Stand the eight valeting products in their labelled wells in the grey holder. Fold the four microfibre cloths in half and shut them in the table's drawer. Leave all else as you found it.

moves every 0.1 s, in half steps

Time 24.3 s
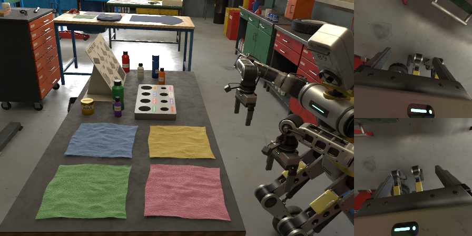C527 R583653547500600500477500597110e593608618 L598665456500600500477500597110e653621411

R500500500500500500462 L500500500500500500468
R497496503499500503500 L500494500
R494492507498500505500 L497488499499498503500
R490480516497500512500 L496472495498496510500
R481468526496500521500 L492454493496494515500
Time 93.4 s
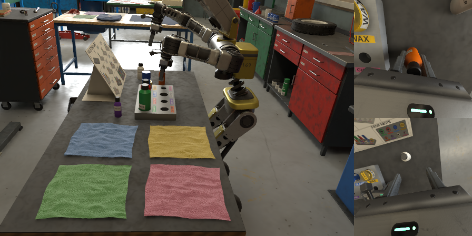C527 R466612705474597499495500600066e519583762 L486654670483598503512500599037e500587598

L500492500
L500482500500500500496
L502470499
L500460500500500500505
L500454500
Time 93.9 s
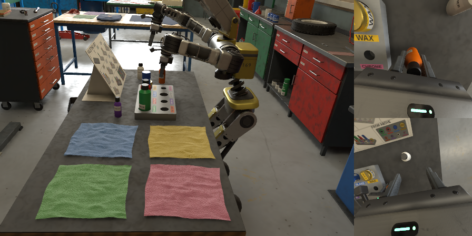C527 R466612705474597499495500600066e519583762 L486648670483598503512500599036e501584597

L500452500
L500454496
L503458488
L506468469e508476470
L509476452
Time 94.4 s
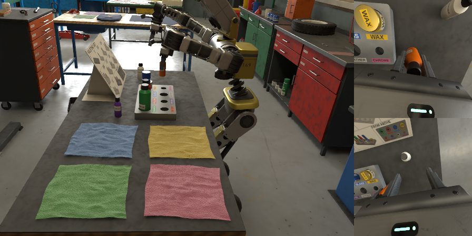C527 R466612705474597499495500600066e519582762 L487637667483598503512499599036e503578593

L512484433
L514488424
L517490420
L517492420
L515492421e531496422
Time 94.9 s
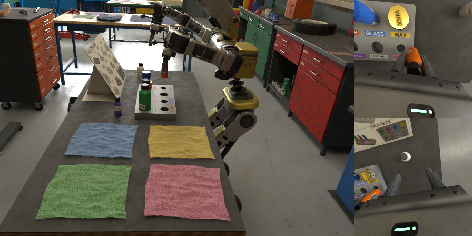C527 R466612705474597499495500600066e519582762 L490633647483598503512499599036e507577573

L514492419
L514492419
L514494419498498501500
L511496418498496501500
L507500418500494500500
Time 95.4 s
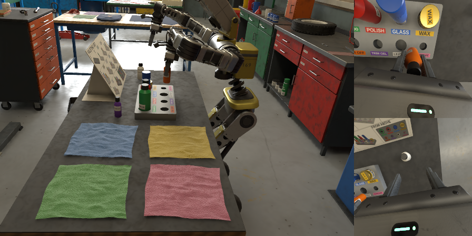C527 R466612705474597499495500600066e519582762 L494632624482598502511500599036e518579553

L502504418499494498500
L502506418499494498500e557518441
L502506418500492500500e562520443
L502506418500492500500e566522446
L502508416498492501500
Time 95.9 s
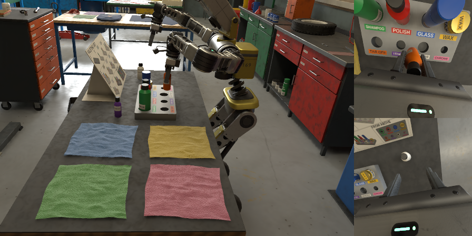C527 R466612705474597499495500600066e519583762 L495633602483598502505499600036e535585536

L502506418498492501500
L502506418499492498500
L501506419500494500500
L501506420500494500500
L503508429498492501500
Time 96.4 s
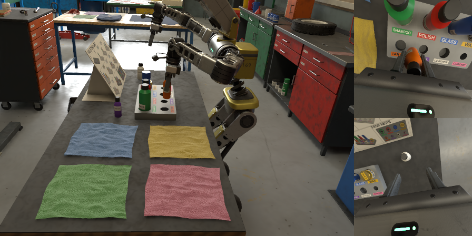C527 R466612705474597499495500600066e519583762 L495635580482598501498499600036e553593526

L499512444498494501500
L498516461
L498520481500498500500
L496522495
L496522500
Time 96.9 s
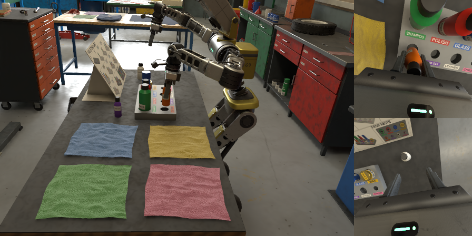C527 R466612705474597499495500600066e519583762 L495640571482598500495500600036e559596524

L496520500
L497514499
hold
L500502500
hold
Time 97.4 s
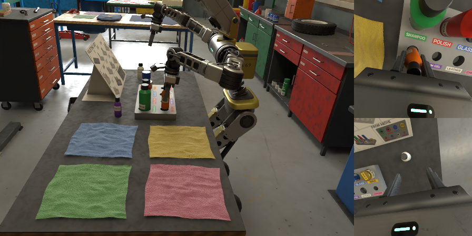C527 R466612705474597499495500600066e519583762 L494643570482598499495500600036e559597524

hold
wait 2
L499500503
L499504503
L498506501
L500508500
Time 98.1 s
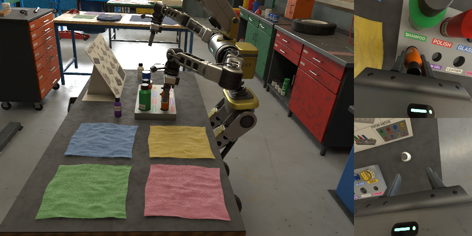C527 R466612705474597499495500600066e519583762 L494644571482598499495500600036e558597524

L500510500
L500510500
L500508500
L500506500
L500504500
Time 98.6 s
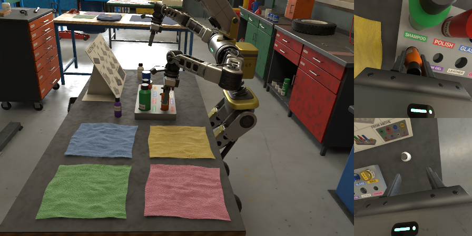C527 R466612705474597499495500600066e519583762 L494647571482598499495500600036e558598524

hold
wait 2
L500502500
L500506500
L500510500
L500514500
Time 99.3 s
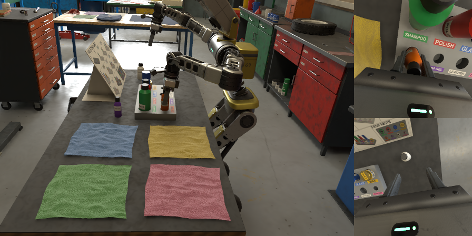C527 R466612705474597499495500600066e519583762 L494648571482598500495500600036e559598524

L502516499
L502516499
L501512502
L501508502
hold
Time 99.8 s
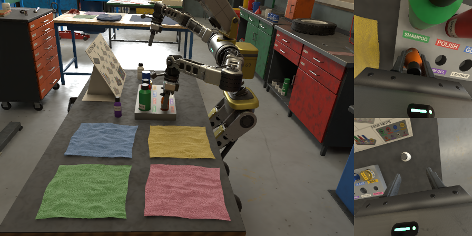C527 R466612705474597499495500600066e519583762 L494652571482598499495500600036e559599524

hold
L500502500499500498522
hold
hold
hold
hold
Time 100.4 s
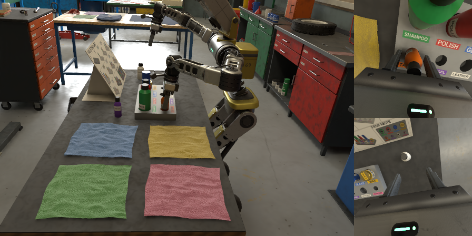C527 R466612705474597499495500600066e519583762 L494652571483598499495500600058e558599524

hold
L500492500
L502484499
L500470500
L500458500
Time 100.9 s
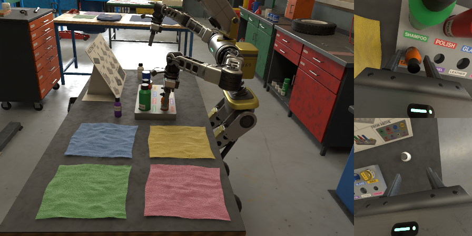C527 R466612705474597499495500600066e519583762 L494647571482598499495500600058e558598524

L500450500501500502500
L500446500e501482502
L500446500
L499446498
L497446499
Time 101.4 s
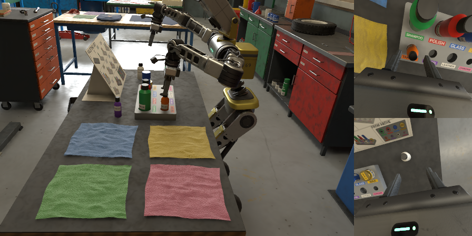C527 R466612705474597499495500600066e519583762 L494633570482598499495500600058e558594525

L492448497500504500500
L479456492500510500500
L466464487500516500500
L452470482500520500500
L442474478500524500500
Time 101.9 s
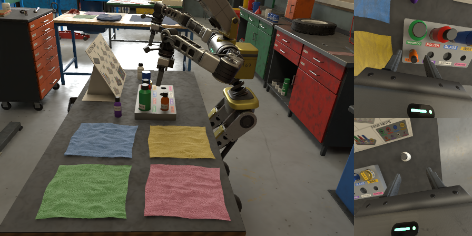C527 R466612705474597499495500600066e519583762 L485622567482598502508499600058e553591527

L437478478499528498500
L438482480500528500500
L436490485498528501500e461482520
L436500489498528501500
L434508495498528501500
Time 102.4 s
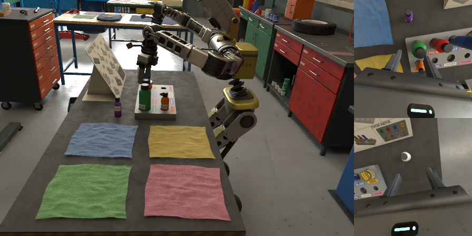C527 R466612705474597499495500600066e519583762 L470619563484598506532499595058e541587532

L432516500501530502500
L433518502501530502500
L433520502498528501500
L433520502498528501500
L435520501499528503500
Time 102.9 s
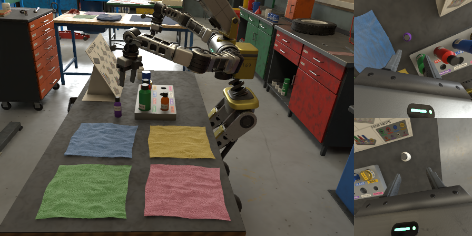C527 R466612705474597499495500600066e519583762 L451624563486599510556499583058e527587541

L444528501499524503500
L456538500500518500500
L471548500500510500500e480512518
L482556499
L491558500
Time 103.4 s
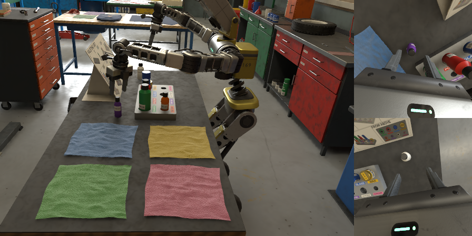C527 R466612705474597499495500600066e519582762 L440637564487598512567499574058e519591548

L494556501
L494550501
L495544498
L497540499
L498538501
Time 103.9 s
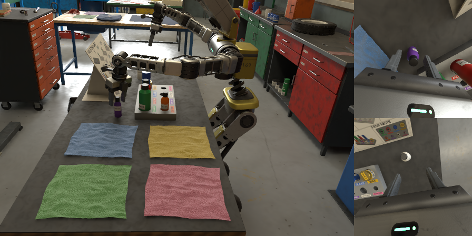C527 R466612705474597499495500600066e519583762 L439649564487598512567500574058e518597548

L498538501
L497534499
L497524499
L498514501
hold
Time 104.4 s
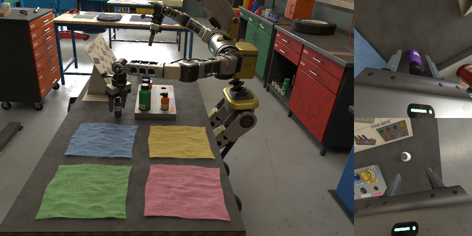C527 R466612705474597499495500600066e519583762 L439656564487598512567500574058e517600548

hold
hold
L503500501500500500496
hold
L503500501500500500496
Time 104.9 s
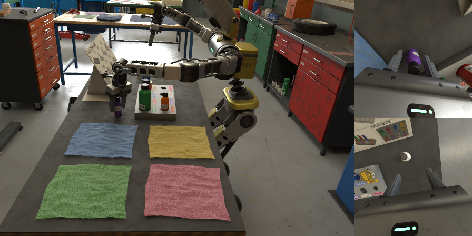C527 R466612705474597499495500600066e519583762 L439656564487598512567500574050e518601548

hold
L500500500500500500496
hold
L500500500500500500496
hold
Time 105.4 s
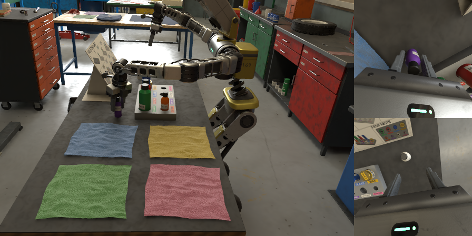C527 R466612705474597499495500600066e519583762 L439656564487598512567500574042e518601548

L500500500500500500496
hold
L500500500500500500496
hold
L500500500500500500496
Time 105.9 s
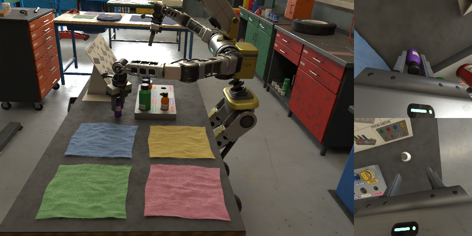C527 R466612705474597499495500600066e519583762 L439656564487598512567500574032e518601548

hold
L500500500500500500496
hold
L500500500500500500496
hold
L500498500500500500505
L500492500
L500482500
L500466500e503478501
L500452500
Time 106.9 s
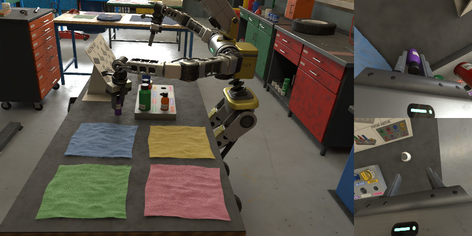C527 R466613705474597499495500600066e519583762 L439653564487598512567500574032e518598548

L498442501
L500438500
L501438502
L501438502
L500438500
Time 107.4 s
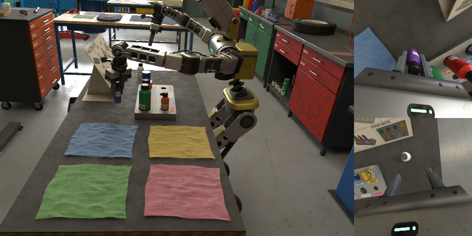C527 R466612705474597499495500600066e519583762 L439636564487598512567500574032e517592549

L501438502
L507440506500496500500
L515442509500492500500e510466498
L526444514500484500500e520468487
L535448519500478500500
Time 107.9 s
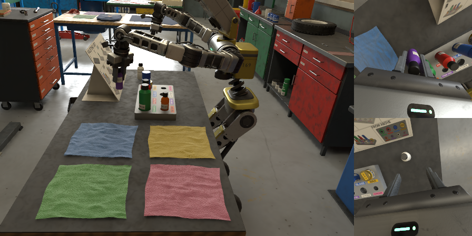C527 R466612705474597499495500600066e519582762 L441621565486598512564500577032e519584549

L541454523500476500500
L547462527500476500500
L556474532500474500500
L562486536502474499500
L566494538502474499500
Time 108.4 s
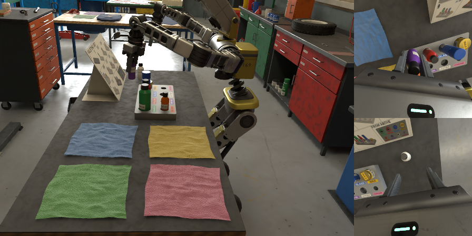C527 R466612705474597499495500600066e519583762 L456611574483598507542500591032e528581542

L568498539501472497500e533496476
L568500539501472497500e531490482
L568502539502472499500
L568502539500472500500
L568502539500472500500
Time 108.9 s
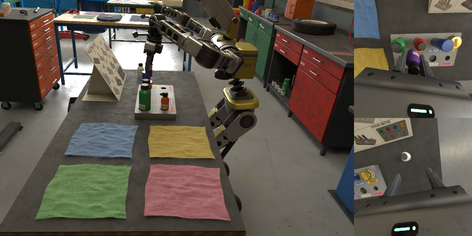C527 R466613705474597499495500600066e519583762 L473611583482598504520500598032e536580537

L565506537501474497500
L560514532501478497500
L551528525502482499500
L543542518502486499500
L531556510500492500500
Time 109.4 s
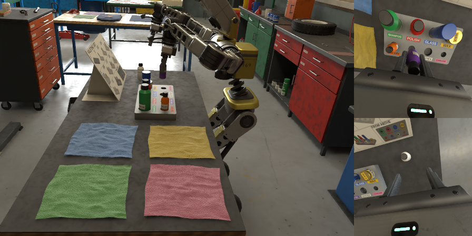C527 R466612705474597499495500600066e519583762 L490617592482598500498500600032e539581534

L520562506500496500500
L511564504e507518490
L503564501
L500560500500498500500
L498556501
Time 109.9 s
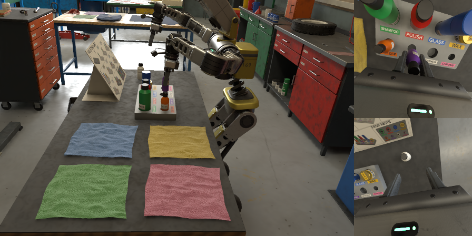C527 R466612705474597499495500600066e519582762 L493635593482598499495500600032e540587532

L498548501500500500500
L499538498
L499528498
L500522500
L500516500
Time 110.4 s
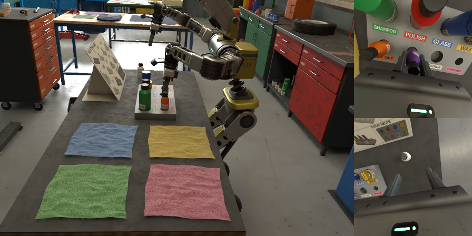C527 R466612705474597499495500600066e519582762 L493644593482598499495500600032e540591532

L500510500
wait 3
L500500500
hold
L500504500
L500508500
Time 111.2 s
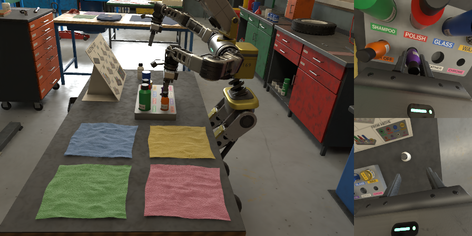C527 R466612705474597499495500600066e519582762 L493646593482598499495500600032e540591532

L500508500
L500508500
L500508500
L500508500
L502508499
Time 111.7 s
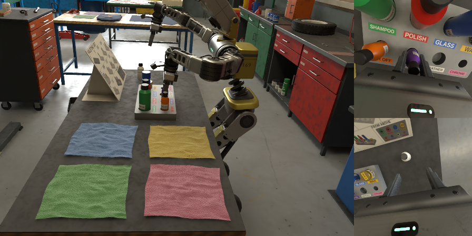C527 R466612705474597499495500600066e519582762 L492648593482598499495500600032e540592532

hold
hold
hold
L501504502
L501508502
L502512499
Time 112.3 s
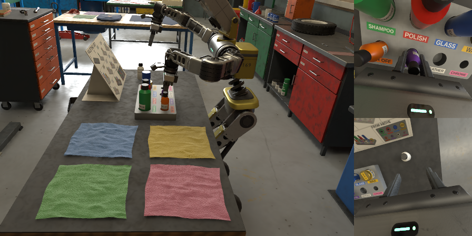C527 R466612705474597499495500600066e519582762 L492650593482598499495500600032e539593532

L502514499
L502516499
L503516501
L503512501e500494500
L503508501e500494500
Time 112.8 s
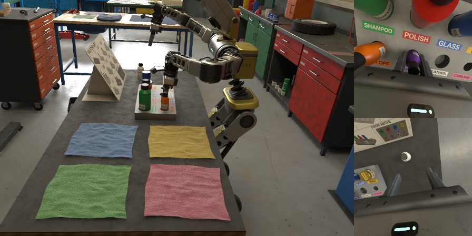C527 R466613705474597499495500600066e519583762 L492654593481598499495500600032e539593532

L503504501
hold
hold
L502502499499500498521
hold
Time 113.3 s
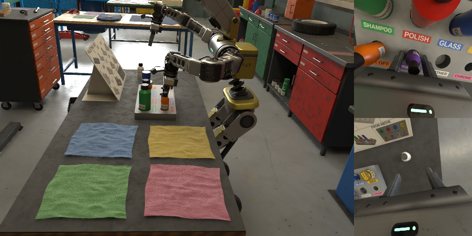C527 R466612705474597499495500600066e519583762 L493655593482598499495500600053e539593532

hold
hold
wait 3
R497508497 L500494500
R492518493499502498500 L500484500
R485532487500502496500 L500468500
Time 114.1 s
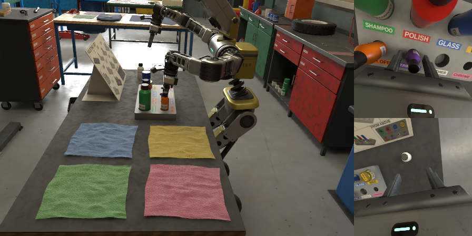C527 R465615704475597499495500600066e518583761 L493652593482598499495500600053e539593532

R479544483500500496500 L498456501501500502500
R474554481499500494500 L498448501
R473558479499500494500 L500444500
R474558477499500494500 L500444500
R475556478500500496500 L499444498
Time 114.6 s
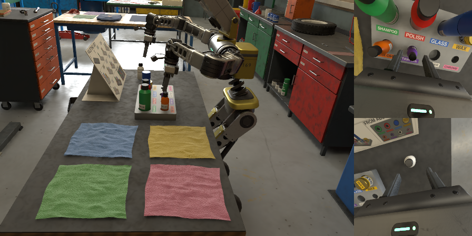C527 R458630698481598499495500600066e512588756 L493638593481598499495500600053e540589532

R477552484500500496500 L501448488
R482550489e488510488 L503450477
R488546492e492510493 L505456458502500499500
R492540497 L507460442
R493540499 L509464432
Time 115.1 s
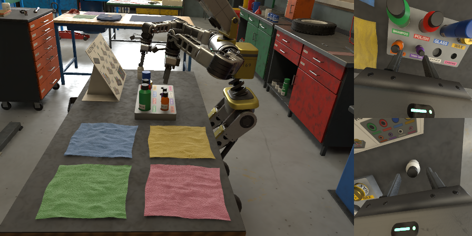C527 R454643696482598499495500600066e508592753 L494625583482598500495499600053e547588529

R494540501 L510464430
R494540501 L510464430
R493540499 L510464430499500498500
R493538499 L509468432
R494534501 L508470439
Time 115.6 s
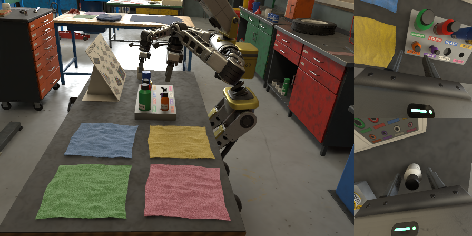C527 R452653696482598499495500600066e507597752 L496616564482598501496499600053e558591525

R496524500 L504478456
R497516499 L504486474
L501494488
L500498496
hold
R500500500
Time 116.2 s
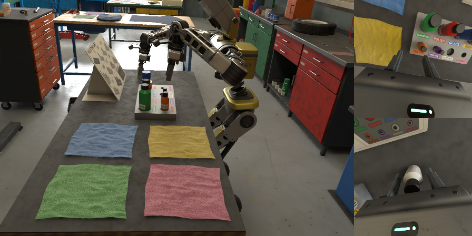C527 R451656696482598499495500600066e507598752 L497613559482598500495499600053e561592525

R500500500500502500496
hold
R500500500500500500496
hold
R500500500500500500496
